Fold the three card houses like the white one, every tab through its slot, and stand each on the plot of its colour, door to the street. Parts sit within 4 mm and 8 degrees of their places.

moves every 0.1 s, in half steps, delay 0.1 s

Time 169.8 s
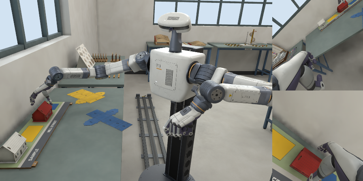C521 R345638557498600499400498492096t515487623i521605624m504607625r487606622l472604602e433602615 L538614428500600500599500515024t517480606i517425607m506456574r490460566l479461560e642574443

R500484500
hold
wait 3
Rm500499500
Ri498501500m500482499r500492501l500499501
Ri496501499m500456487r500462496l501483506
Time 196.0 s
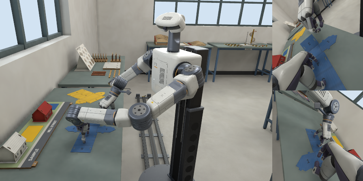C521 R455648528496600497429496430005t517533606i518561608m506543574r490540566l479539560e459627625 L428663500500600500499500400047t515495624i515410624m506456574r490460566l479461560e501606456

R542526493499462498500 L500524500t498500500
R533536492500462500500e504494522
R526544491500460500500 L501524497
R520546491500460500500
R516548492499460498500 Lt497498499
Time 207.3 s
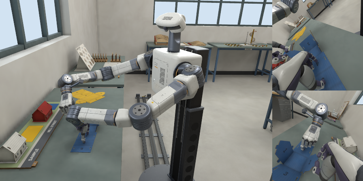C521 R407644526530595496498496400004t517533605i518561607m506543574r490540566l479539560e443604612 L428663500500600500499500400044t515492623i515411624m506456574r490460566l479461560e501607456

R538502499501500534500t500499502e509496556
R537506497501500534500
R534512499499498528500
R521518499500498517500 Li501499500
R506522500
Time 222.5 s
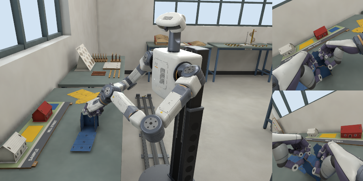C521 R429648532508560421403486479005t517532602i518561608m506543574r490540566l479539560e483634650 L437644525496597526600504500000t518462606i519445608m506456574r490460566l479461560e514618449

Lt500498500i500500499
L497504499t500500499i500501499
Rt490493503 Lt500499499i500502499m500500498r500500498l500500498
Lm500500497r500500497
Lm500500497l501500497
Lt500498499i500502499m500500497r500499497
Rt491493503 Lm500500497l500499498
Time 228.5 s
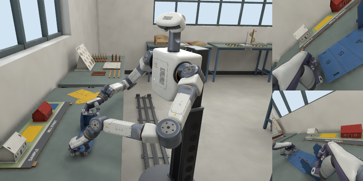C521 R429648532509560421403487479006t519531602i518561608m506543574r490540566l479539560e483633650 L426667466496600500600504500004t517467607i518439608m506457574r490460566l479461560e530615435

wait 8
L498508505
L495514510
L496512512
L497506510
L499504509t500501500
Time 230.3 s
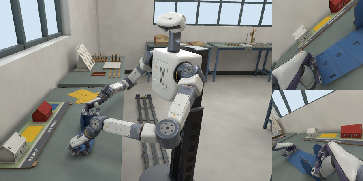C521 R429648532509560421403487479007t519531602i518561608m506543574r490540566l479539560e483633650 L426667468496600500600504500004t517467606i518439608m506457574r490460566l479461560e529616436

L496472514
L497470520t502501501
L497468529
L498468537
L499472545499502498500
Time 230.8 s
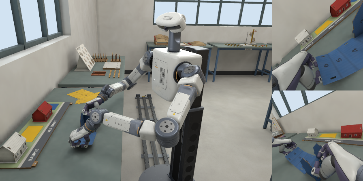C521 R429648532509560421403487479007t519531602i518561608m506543574r490540566l479539560e483633650 L426659472496600501600504500004t517467606i518438607m506457574r490460566l479461560e528613436

L497478539502502499500e482492504
L496486508515500499500t502501501i500501500
L497498469529500498500
L498516446538500499500
Rt490494503 L496534448540500500500
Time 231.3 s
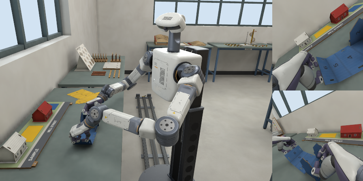C521 R429648532509560421403487479007t519531602i518561608m506543574r490540566l479539560e483634650 L426655474496599514600504500005t519468607i518439607m506457574r490460566l479461560e527612435

L497550467540500499500t499499499
L497556486540500499500t499501499i500498500
L496544508538500499500
L497524520539498501500t499503500i499496500
L498502530540500500500
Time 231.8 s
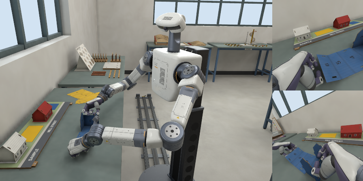C521 R429648532509560421403487479007t519531602i518561608m506543574r490540566l479539560e483634650 L426665471497588547600503501007t518469606i518437607m506457574r490460566l479461560e533618435

L498490535540500499500t499504500i499496500
L497484539538500499500
L498482547535500498500t500504500i500497500
L499482556527500497500i500498500
L498484565514502497500t500504500i500496500e494504508
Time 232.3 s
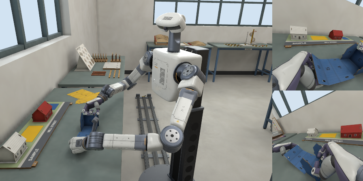C521 R429648532509560421403487479006t519531602i518561608m506543574r490540566l479539560e483634650 L426661482497568573600502502014t517474606i517432608m506457574r490460566l479461560e534625440

L497486569e491496503
L497482569i500498500
Rt490494503 L497480569490500501500
L497478569481500500500
L498478571472500499500i500501500
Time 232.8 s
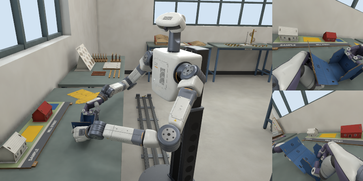C521 R429648532509560421403486479006t519531602i518561608m506543574r490540566l479539560e483633650 L427656498498567574600502501019t517477606i517429608m506457574r490460566l479461560e531624441

L498480566468502499500
L499484556468500501500
L496492537475500501500
L497498527485500499500
L497502520
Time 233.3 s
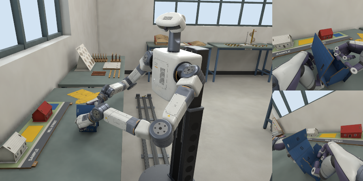C521 R429648532509560421403486479006t519531602i518561608m506543574r490540566l479539560e483634650 L427652513498584554600503500019t517477606i517430608m506457574r490460566l479461560e523619443

L497504516
L496504512t500499501
L497504510
L496504508
L498502505
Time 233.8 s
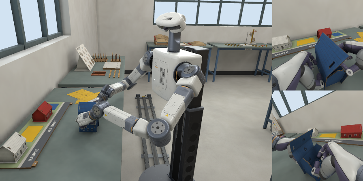C521 R429648532509560421403486479006t519531602i518561608m506543574r490540566l479539560e483634650 L427652516498585553600502500018t516476607i517430608m506457574r490460566l479461560e521620445

L498502505
hold
Lt501501500
hold
Lt502501500
hold
Lt502501501
L499502496499502503500
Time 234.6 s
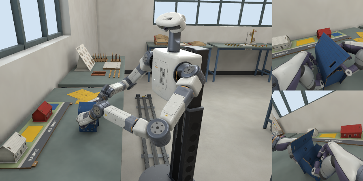C521 R429648532509560421403487479007t518531602i518561608m506543574r490540566l479539560e483633651 L427652517498585553600502500018t516476606i517430608m506457574r490460566l479461560e521620445

L503498484495514510500
L511484477493524517500t502501501
L515452478491528522500t500501500
L518428490491530522500t499500499
L510420505491530522500
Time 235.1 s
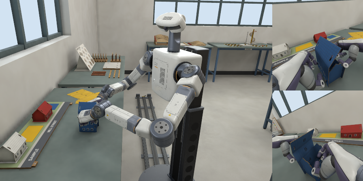C521 R429648532509560421403487479006t518531602i518561608m506543574r490540566l479539560e483634650 L430645513495587549598515484019t518477607i517430608m506457574r490460566l479461560e524617441

Rt491493503 L505430515490530520500
L501450521490530520500
L498470524491530522500
L495494527491530522500e486494507
L493510528490530520500
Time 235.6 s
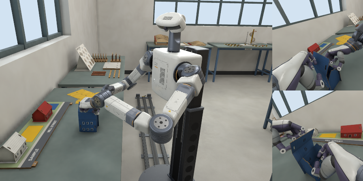C521 R429648532509560421403486479007t518531602i518561608m506543574r490540566l479539560e483634650 L431631518490590543585530457018t517477606i517430608m506457574r490460566l479461560e522611438

L493520528490530520500
L492524526493530522500i500499500
L492526524491530522500
R500524500 L491526522491530522500
R499516503502502499500 L492526518490530520500i499500500
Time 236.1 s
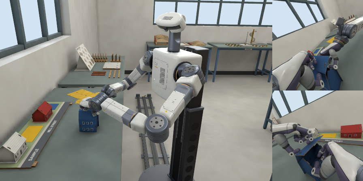C521 R429648532509560421403486479007t518531602i518561608m506543574r490540566l479539560e483633650 L430636524483591539563540434019t517477606i517429607m506457574r490460566l479461560e518613442

R499508504502504499500 L491524516490530520500
R499500504t492494503 L491520510491528522500t500500501
R501494508t497497503 L491516505491528522500
R502494516t501496503i500498499 L492512501491530522500i499500501
R502494529t503497502m500500498r500500498l500500498 L492510501489530523500
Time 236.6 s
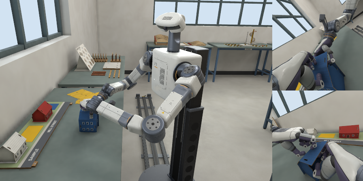C521 R429647534507561421403488481010t513527605i518561608m506543574r490540566l479539560e483633651 L428640527475589537535544417018t517477606i517430606m506457574r490460566l479461560e515617447

R501496551t503500500m500500497r500500497 L492510501488530521500
R500498559503496501500t501500500r500500498l501500498 L492508501488530521500i499500502
R498496547510490503500t500497501i499506501m500500499l501500500 L493504498490530520500
R496492531516482503500t499491502i498515502m500500502r500500502l501500501 L493504498488526519500
R495490521518478504500t499489502i497518501l500500502 L495506498477516512500e479472501
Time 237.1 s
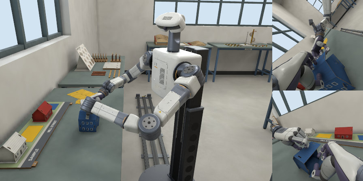C521 R429645546510564424404487476014t516524606i518563608m506543572r490540564l479539558e484623662 L426640527468587537503540408019t517477607i517429609m506457574r490460566l479461560e512617452

R494490519520478503500i498514500m500500502 L498508501468506505500
R495490521520480503500 L498508501466500501500i500501500
R495490521520480503500i500502500m500500501 L501512502468498501500i500501499
R495490521518478504500 L500512500470498500500
R496490518518478504500 L499510498475500501500
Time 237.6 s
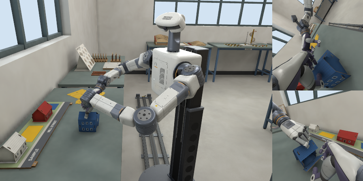C521 R429643551520577439411490457032t515515608i516579609m506543574r490540566l479539560e475606667 L425642526466593515498515401019t517477607i517429608m506457574r490460566l479461560e506609452

R496490518520478503500 L499510498481500500500
R496490518520478503500 L499512498485500499500
R495492517518478504500 L499514496t500500499
R496494514518478504500 L499516496
R497494510520480503500 L500516494i500500501
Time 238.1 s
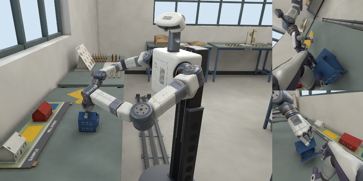C521 R428641557527586458421495439032t515515608i516579609m506543574r490540566l479539560e471600667 L425643526466594502498502400020t516477606i517428607m506457574r490460566l479461560e503605453

R498496505518482504500 L500516494t500497500i500502501l500500499
R497498503 L500516494t501496500i501504500m501500498r500500498l500500498
R496500501503496501500 Lm501500497r500500497l501500497
Lr500500497
R497502499 Lm500500497r500500497l501500497
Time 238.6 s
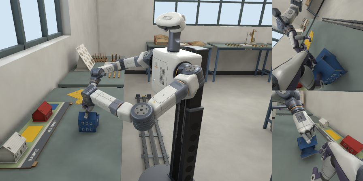C521 R428640559529591469428500431032t515515608i516579609m506543574r490540566l479539560e468599665 L425643526465594503498502400020t516477606i517427607m507457572r490460564l479461558e503605453

Rt500502499i500498499 Lm500500497
R495502491499500498500t500502500i500498500 L499510496r500499498l500499498
R488504483499500496500t500501499i500499499 L499504496
R480506473496500495500t500502500i500498500 L495494498
R475508464494500496500t501505499i501495498m500500497r500501498l500500498 L490486501500502500500
R473510461494500496500t501509498i501491497r500500497l501500497e475520464 L491484503l500500501
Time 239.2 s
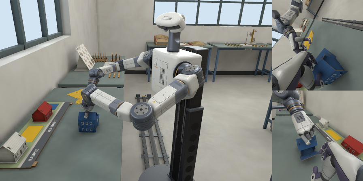C521 R426641556531590468428500431029t516516607i516577608m506543574r490540566l479539560e466602662 L425643525466594502498501400018t517476606i517429607m507457568r490459561l479460555e503605453

R473510461494502496500t501500499i500501500m500500501r500500501l500500501 L495486504503502501500t500497499i500502499
R473508461494502496500t500497500m500500502r500500502l500500502 L498490501t500502500i500500501m500500503r500500502l500501502
R476506462r500500502l500500502 L499492498t500498500i500504501m500500506r500501505l500501504
R486504478499500498500 L499494498502500499500t500498501
R495502493 L500498500i500505500
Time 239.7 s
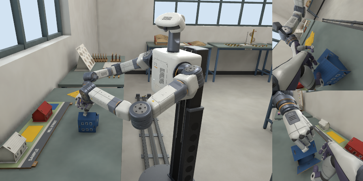C521 R419643546534587464428500431026t516518607i516576608m506543574r490540566l478539560e460607652 L424640526466594503497502400014t517473606i518433607m507457571r490460563l479461557e502604453

Lt500497500i500504500
L501500502t500497500
R500500500 L501498502
R499500496 L501498504t500501499i500502499
R493502487497500499500 L503498503t501497498i501505498m500500498r500499498l501500499
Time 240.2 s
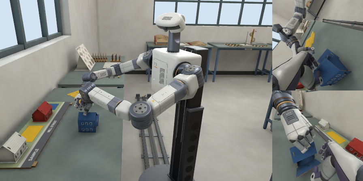C521 R419643545534587464428500431027t516518607i516577608m506543574r490540566l479539560e460607651 L424639526466594504497503400006t517469606i518438608m507457574r490460566l478461559e502604453

R484508474495500498500 Lt500501500i500501500m499500500r500499500l501500500
R480518467494500496500 L500504500t501496499i501503499m500500499r500500499l500500499
R482528466494500496500 L498508501t500500501i500498501m500500501r500500501l500500501
R488534472494502496500 L500512500
R495536480496502495500 L500512500
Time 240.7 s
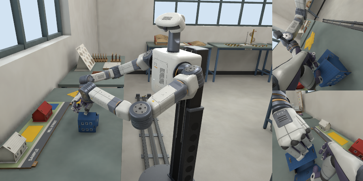C521 R415646538537584461428499431027t516518607i516577608m506543574r490540566l479539560e458611645 L424640527466594504497503400002t518466605i519441607m506457573r490460565l479461559e502604454

R498534488496500495500 L501514502i499499501
R499528492494500496500 L501518502i499499501
R498518494 L500520500t500501502
R497508499 Lt501501502
hold
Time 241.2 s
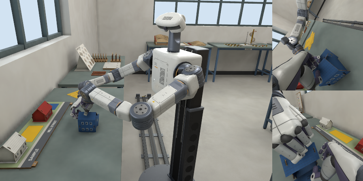C521 R415653535540581457427499431027t516518607i516577608m506543574r490540566l479539560e458616641 L424641527465594504497503400004t517467605i518439607m506457574r490460566l479461560e502605454

hold
Lt502501503
R497502499 L499520503
R499504492
R500506483 L499522503t503501504i500501501
R500506477
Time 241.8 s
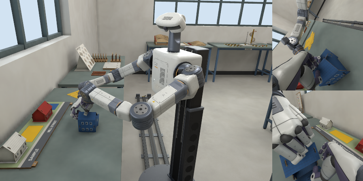C521 R415653534539581457427499431027t516518607i516577608m506543574r490540566l479539560e458616641 L424641527465594504497503400004t516467605i518438608m506457574r490460566l479461560e502605454

R498504477
R497498486 L498524501
R497496492
R496494499 Lt504500504i500501501
R496494501
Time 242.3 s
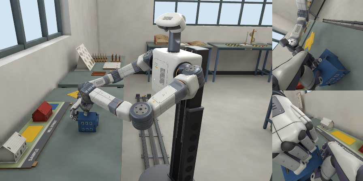C521 R416653530539581457427499431027t516518607i516577608m506543574r490540566l479539560e457617638 L424641527465594504497503400006t517468606i518438608m506457574r490460566l479461560e502605454

R495492504t499500500
R496490506
R496490506 Lt503498502i500502500
R496490506t501500499
R496492506499500498500 Lt502496500
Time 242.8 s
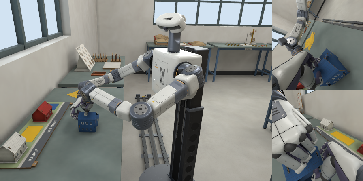C521 R416651531539581457427499431028t514517607i516577608m506543574r490540566l479539560e457616639 L424641527465594504497504400008t518470608i518438608m506457574r490460566l479461560e502605454

R496494506t502500499
R497498503t503500499 Lt501494499
Lt501493498i500503501
Rt503500499
Rt503500499 Lt501492497
Lt501491496i500504502
Rt503500499 Lt500491496
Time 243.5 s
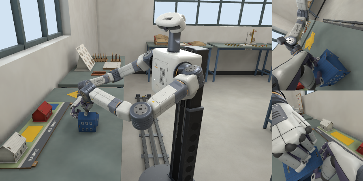C521 R416650532540581456427499431028t515517607i516577608m506543574r490540566l479539560e457616640 L424640527465594505497504400009t519471608i518438607m506457574r490460566l479461560e502605454

hold
L499520498504498499500t500502500i499493502
R498498501t503500499 L499508498515496499500t500504500i498491502
R498496501 L499504498518496498500t500505501i498489502
Rt502500499 L499500498515498499500t500505502i499493501
R501500502t499500500 L500500500t499504500i499496500
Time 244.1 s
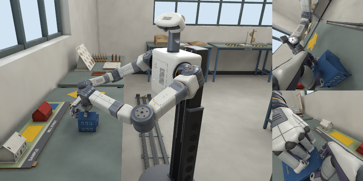C521 R415650532540581456427499432027t518518606i516577608m506543574r490540566l479539560e457616640 L424641527466593513499513401016t518474607i516429609m506457574r490460566l479461560e504607453

Rt498499500 L501504502
L501504502i500500499
L500506500i500501499
Rt499500500 Li500502499
R500502500 L500504500t500498500
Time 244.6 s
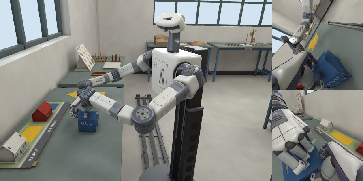C521 R415650532540581457427499431027t517517606i516577608m506543574r490540566l479539560e457615640 L424641527466593514499515401020t516477606i516426608m506457574r490460566l479461560e505609453

R499504503 Lt501496499i501504498m500500498r500500498l500500498
R500508506 Li501503499m500500497r500500497
R499508515 Lm500500497l500500497
R500506523 Lm500500497r500500497
R499502528 Lm500500497r500500497l501499498
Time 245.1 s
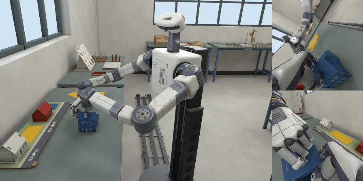C521 R415651534540581457427499431027t516517606i516577608m506543574r490540566l479539560e458615641 L424642527466593514499515401017t517474606i517429607m506457571r491460563l479461557e505609453

R501496532500502500500 Li500502500m500500497l501499498
R502494535500510500500 Lm500500497r499499498l500499498
R505494537500524500500 Lm500499498
R509496537500534500500
R513498536500536500500 Lm500500501
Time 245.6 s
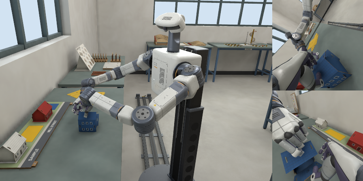C521 R415650543535581453420499440027t516517606i516577608m506543574r490540566l479539560e462613649 L424642527466593514499515401016t517474605i517429607m507456567r490459560l478459554e505609453

R516502533497536499500
R519506529497536499500e530490538 Lr500500501l501501501
R522510526499536498500 Lm500500502r500500502
R525514523500536500500 Lt500500501m500500502l501501502
R525520517500536500500 Lm500500503r500500502
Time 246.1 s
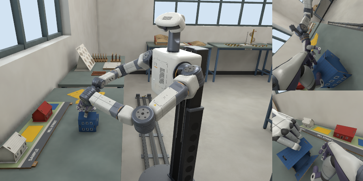C521 R420651550518580444405499469027t516517606i516577608m506543574r490540566l479539560e470610660 L424641527466593514499515401016t517474606i517430607m506456569r490459561l479460555e505609453

R524524508500538500500 Li499500500r500500502l500500502
R523526498497536499500 Lm500500502
R520526491498532501500 Lr500500502
R514524485500522500500 Lm500500501
R509520478500512500500 Lm500500501l500500501
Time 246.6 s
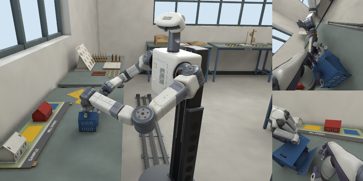C521 R425657551500580440400499498027t516517606i516577608m506543574r490540566l479539560e478621659 L424641527466593514499515401016t517474606i517430607m506457571r490459564l479460557e505609453

R503514478
R502510482
R500506489 Lt500501500
hold
hold
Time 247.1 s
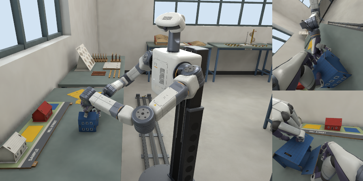C521 R426660546499580440400499501027t516517606i516577608m506543574r490540566l479539560e479627654 L424641527466593514499515401016t517474606i517429607m506457572r490459564l478460558e505609453

Lm500500501
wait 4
R500498500
hold
hold
hold
R500494494498498501500
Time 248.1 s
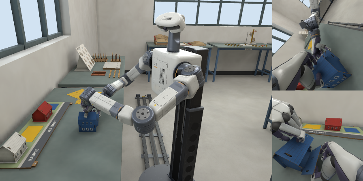C521 R426660546499580440400499501027t516517606i516577608m506543574r490540566l479539560e479627654 L424642527466593514499515401017t517475606i517429607m506457573r490459564l478460558e505609453

R497490486496496499500 L500502500
R498486477494496500500
R499490473492498501500e491508486
R501492472492500501500
R499492475
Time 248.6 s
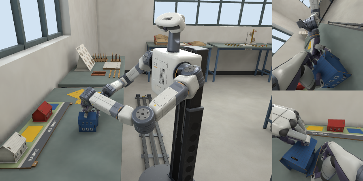C521 R426657542500577436400499499027t516518606i516577608m506543574r490540566l479539560e478628652 L424642527466593514499515401017t517475606i517429607m506457573r490459564l478460558e505609453

R500494477497500499500
R500498483
R502500487
R500500489
R499500490
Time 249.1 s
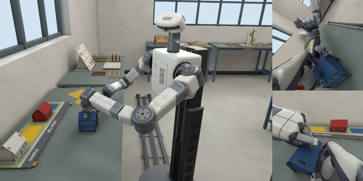C521 R426656537500576435400499499027t516518606i516577608m506543574r490540566l479539560e476631648 L424642527466593514499515401017t517475606i517429607m506457573r490459564l478460558e505609453

R499500490
hold
Rt501499501
hold
Rt502499500
hold
Ri500500499
Rt502499500
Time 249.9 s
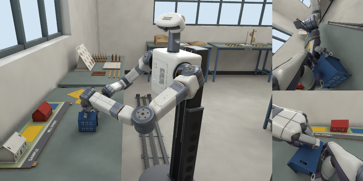C521 R426656536500576435400499499027t515517606i516577608m506543574r490540566l479539560e476632646 L424642527466593514499515401018t516476606i517429607m506457573r490459564l478460558e505609453

R501502502
R501502508t502499500
R501500521t502499500 L501502502500498500500
R499498534t500501500i500500501 L501502502500496500500
R498492541503492501500t498498502i499503502 L503506501496496499500
R498482537507478502500 L502508499487498500500
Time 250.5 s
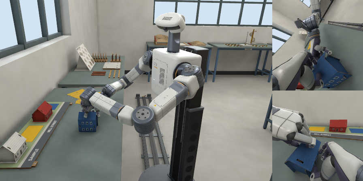C521 R426656539500576435400499499028t518517607i516577607m506543574r490540566l479539560e477630650 L424642527466593514500515401017t516475606i517429607m506457573r490459564l478460558e505609453

R497472533510468505500 L500512500481500500500
R498468530512464504500 L498512501481500500500
R499468532512462504500 L499514498487500500500
R497470533512464504500 L499514498
R496470531512464504500 L499516498497500499500
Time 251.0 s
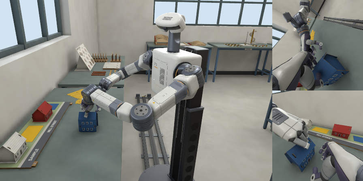C521 R426649548513581443404497473031t516515609i516579609m506543574r490540566l479539560e472613661 L425643527465594502501503400017t516475605i517429607m506457573r490459564l478460558e503606453

R498470530512464504500 L499516496i500501500
R497472529512464504500 Lt501499501m500500499
R497474527512464504500 L499516496t501498501i500503500m500500498r500500499l501500499
R497478520512462504500 Lt502496501i501504500m500500497r500500497l501500498
R497484516514462504500 Lm500500497
